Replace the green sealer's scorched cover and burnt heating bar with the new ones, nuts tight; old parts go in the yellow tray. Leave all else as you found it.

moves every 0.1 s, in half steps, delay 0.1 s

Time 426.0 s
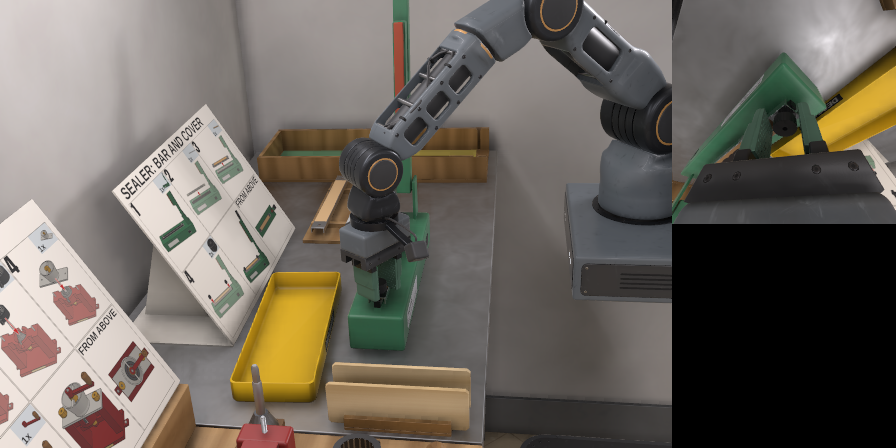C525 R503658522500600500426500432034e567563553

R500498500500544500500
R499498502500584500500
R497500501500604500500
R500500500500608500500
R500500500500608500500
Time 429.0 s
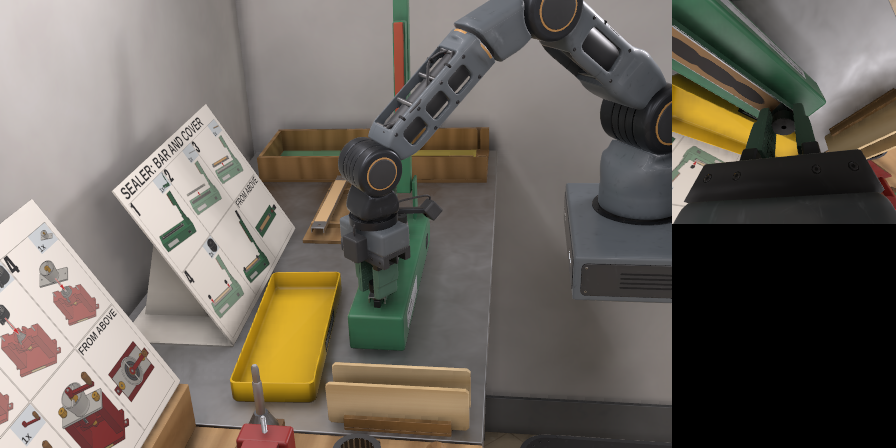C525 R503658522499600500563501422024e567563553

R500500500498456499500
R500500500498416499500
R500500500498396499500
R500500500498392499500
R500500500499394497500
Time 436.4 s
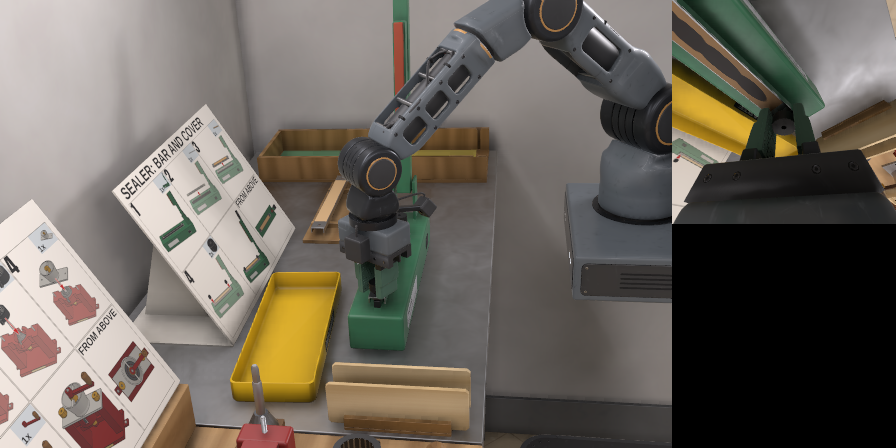C525 R503658522500600500578500437024e567563553

R500500500498392499500
R500500500498392499500
R500500500498394499500
R500500500498394499500
R500500500498392499500
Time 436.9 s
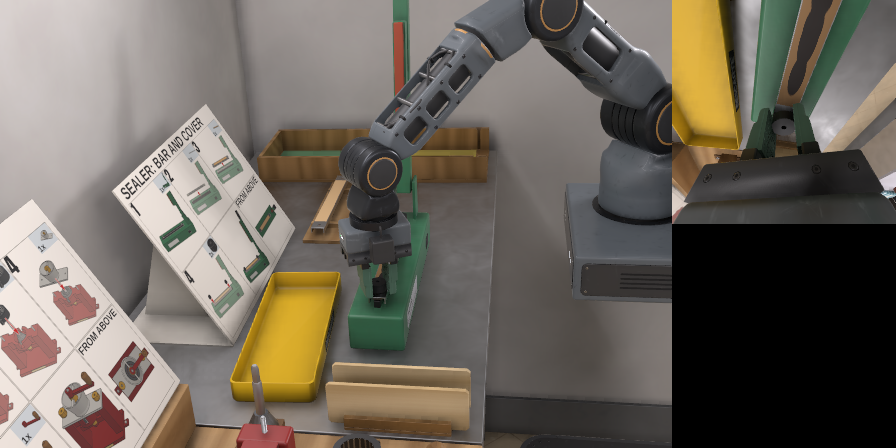C525 R503658522499600500595501531024e567563553

R500500500498392499500
R500500500500394500500
R500500500500394500500
R498500499500392500500
R498500499500392500500
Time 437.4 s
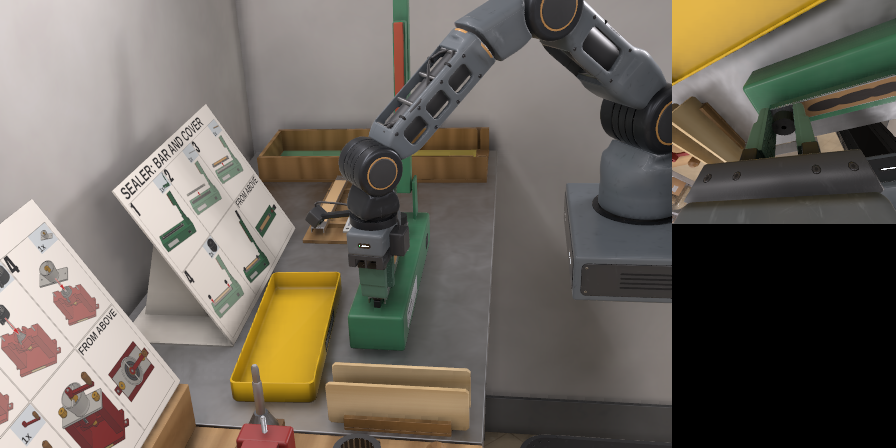C525 R503658522500600500526500597024e568563553

R498500499500392500500
R498500499500394500500
R498500499498394499500
R498500499498392499500
R498500499500392500500
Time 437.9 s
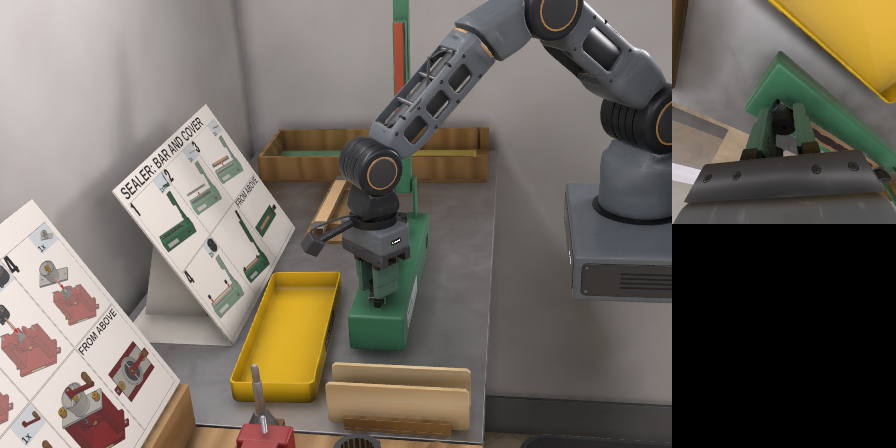C525 R503658522500600500433500574024e567563553

R498500499500392500500
R498500499498392499500
R499500497498392499500
R499500497498394499500
R501500498498394499500
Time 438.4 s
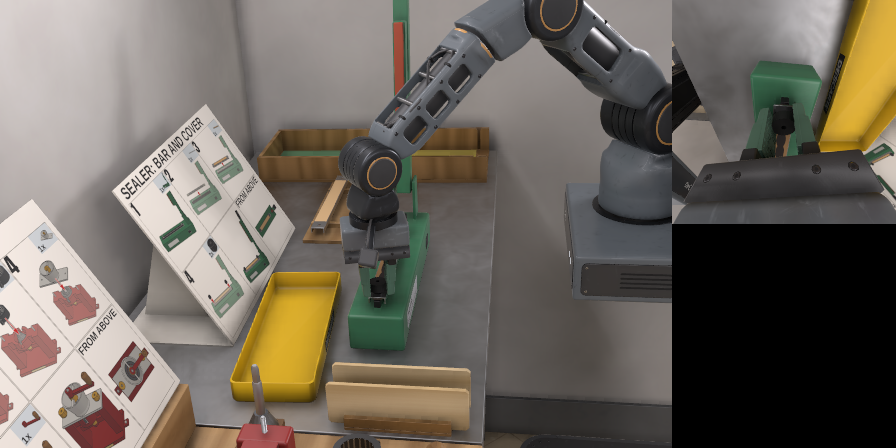C525 R503658522499600500401500484024e567563553

R501500498498400499500
R501500498500436500500
R501500498500476500500
hold
hold
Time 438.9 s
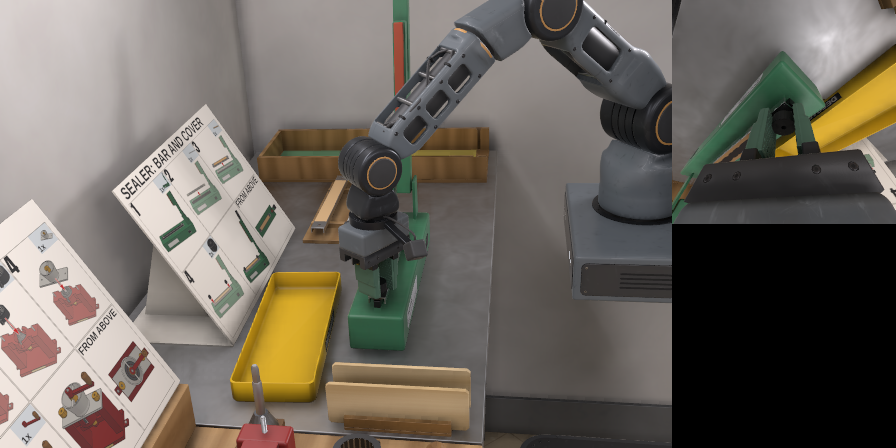C525 R503658522499600500426500432024e567563553

R501500498500502500510
hold
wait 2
R500500500
hold
R499500502500508500500
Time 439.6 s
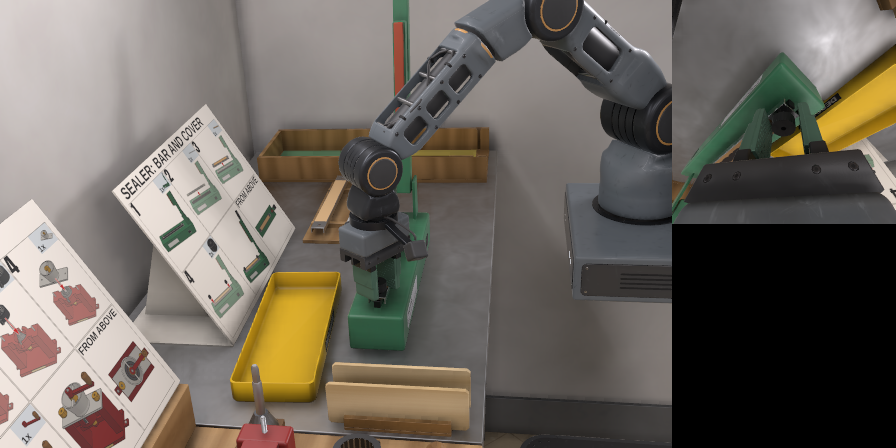C525 R503658522499600500426500433034e568563553

R500500500500544500500
R500500500500584500500
R500500500500602500500
R500500500501606498500
R500500500501608498500
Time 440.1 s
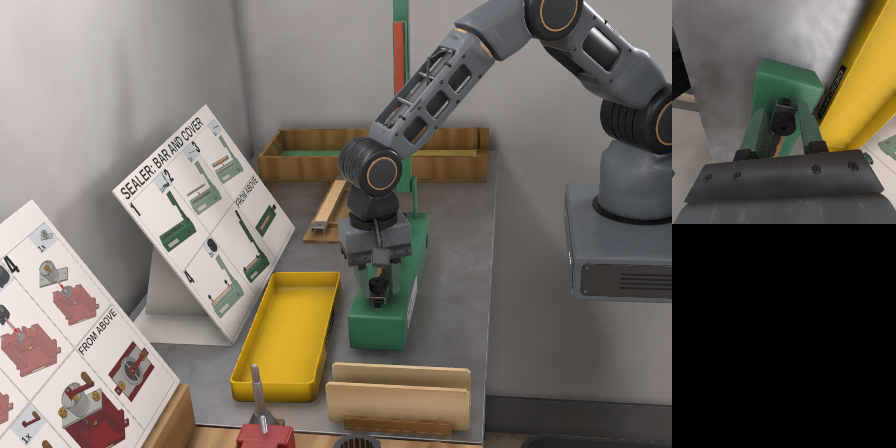C525 R503658522500600500400500497034e567563553

R500500500500608500500
R500500500502606501500
R500498500502606501500
R500500500500608500500
R500500500500608500500
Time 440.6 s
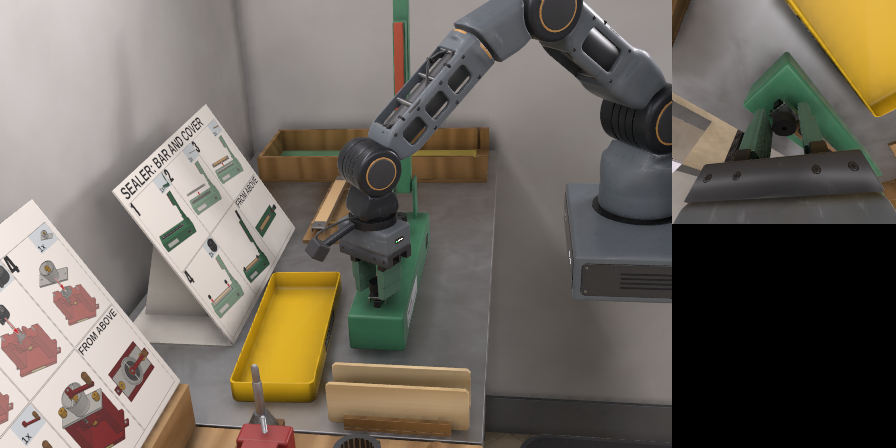C525 R503658522500600500435500576034e567563553

R499500502500608500500
R500498500500606500500
R502498501500608500500
R502500501502608501500
R500500500502606501500
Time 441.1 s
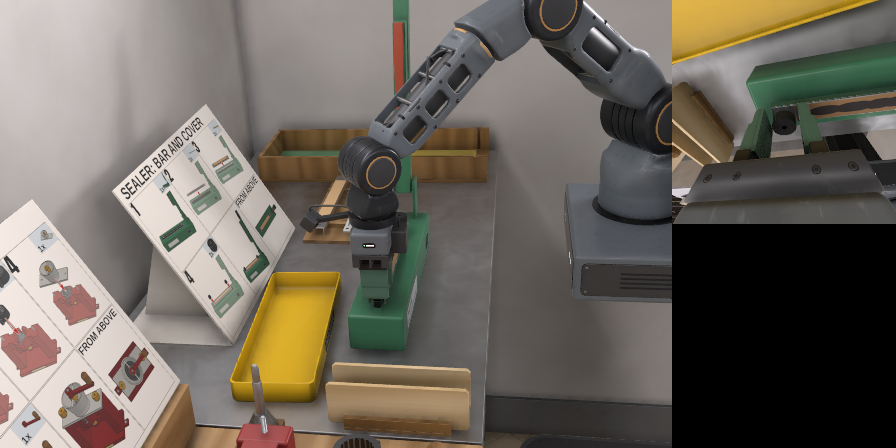C525 R503658522500600500529500596034e567563553

R500500500500606500500
R500500500500608500500
R500500500500608500500
R500500500500608500500
R500500500500608500500
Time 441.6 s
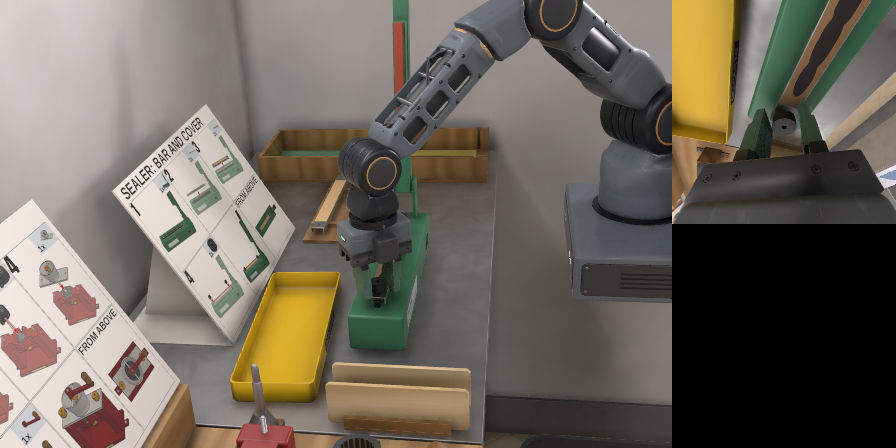C525 R503658522500600500598500518034e567563553

R500498500500608500500
R500498500502608501500
R500500500502606501500
R500500500500600500500
R500500500500564500500
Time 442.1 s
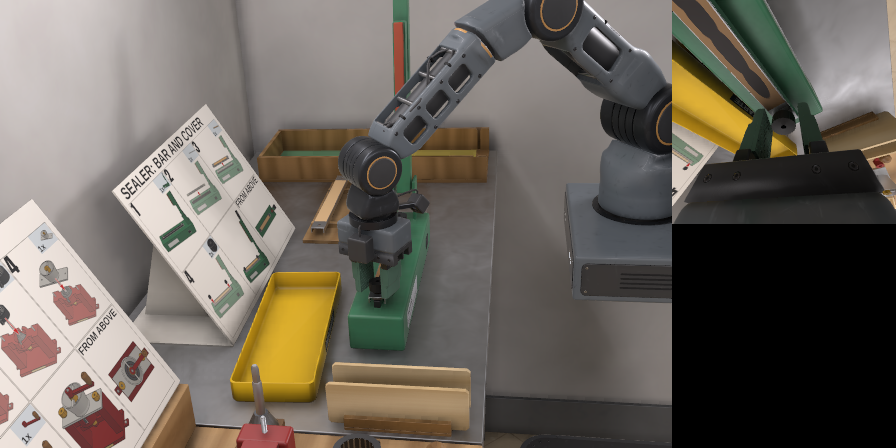C525 R503658522500600500570500429034e567563553

hold
hold
R500500500500500500466
hold
hold
hold
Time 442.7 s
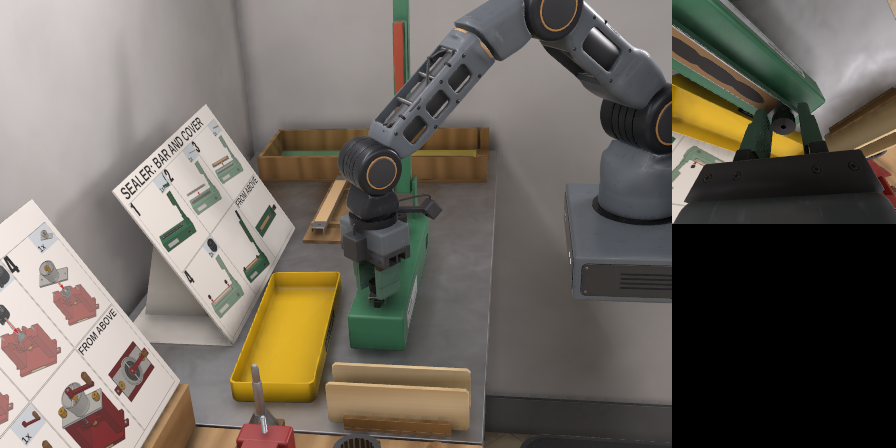C525 R503657522500600500562500422032e567563553

hold
hold
R500500500500492500500
R500500500500456500500
R500500500498416499500
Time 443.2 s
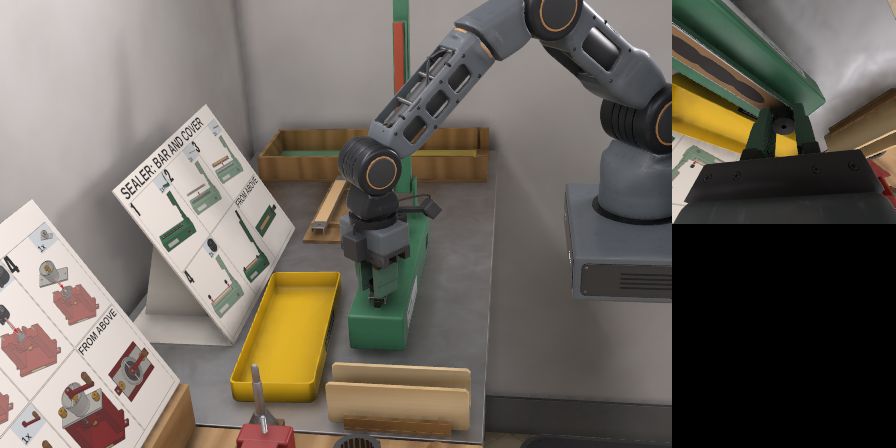C525 R503657522500600500564500423025e567563553

R500500500498396499500
R500500500498392499500
R500500500498392499500
R500500500498394499500
R500500500498394499500
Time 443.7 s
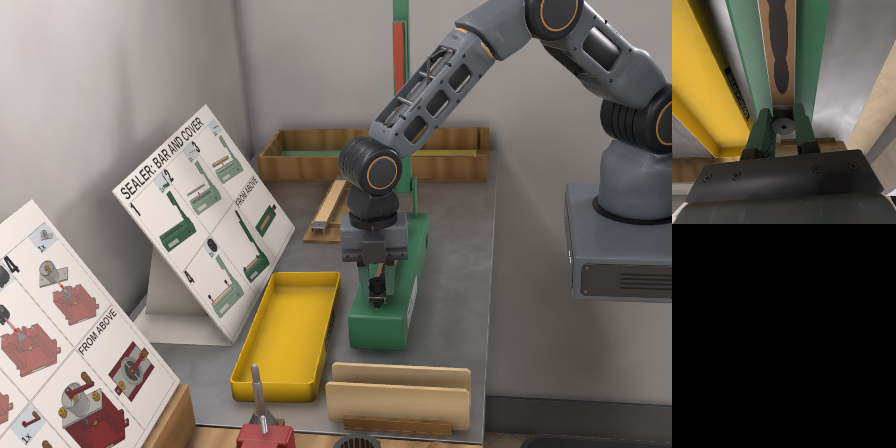C525 R503657522499600500600501502025e568563553

R500500500500394500500
R500500500500392500500
R500500500500392500500
R500500500500392500500
R498500499500392500500
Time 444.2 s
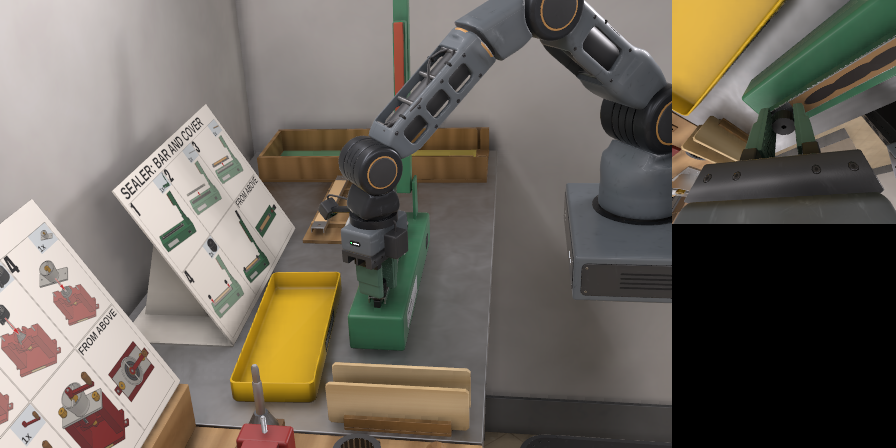C525 R503657522499600500553500585025e568563553

R498500499500392500500
R498500499498392499500
R498500499498394499500
R498500499500392500500
R498500499500392500500
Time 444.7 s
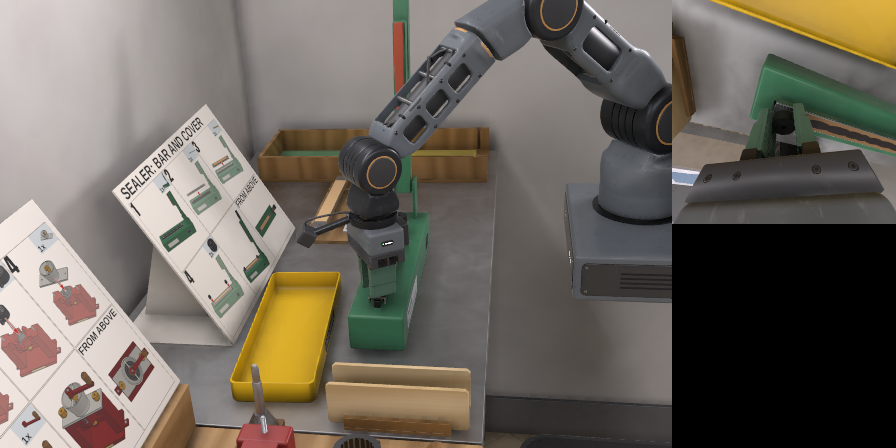C525 R503657522500600500458500591024e568563553

R498500499498394499500
R498500499498394499500
R498498499498392499500
R499498497498392499500
R499496497498392499500
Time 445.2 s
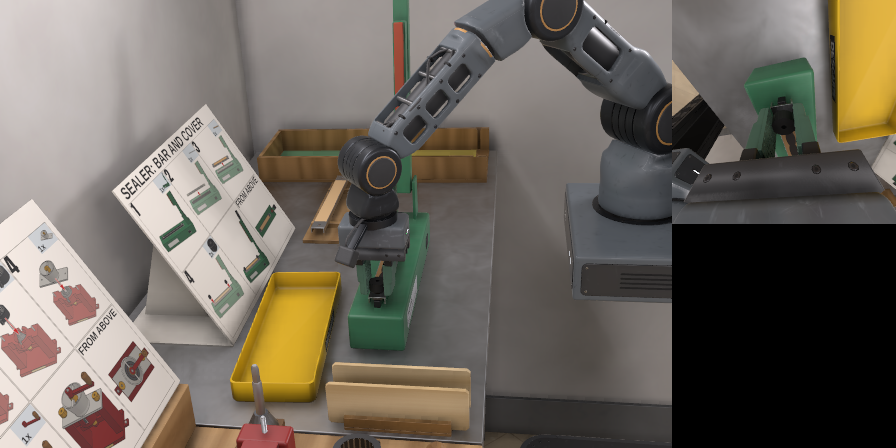C525 R503657522500600500401500514024e567563553

R501496498498392499500
R501496498498400499500
R501494498498438499500
R500498500500476500500
hold
